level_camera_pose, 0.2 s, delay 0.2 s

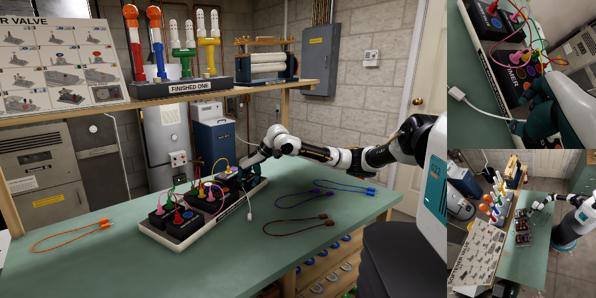R 70 454 891, -5 100 8, -100 -6 3, 16, tips 15 25 125, 15 69 125, 6 43 74, -10 40 66, -21 39 60. Base. Camera 547, -2 32 95, 100 6 0
R518614473495600508400494503016t500500500i500500500m500500500r500500500l500500500 B500500500

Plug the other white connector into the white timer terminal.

R518620462495591459400499509016m500500499l499500499
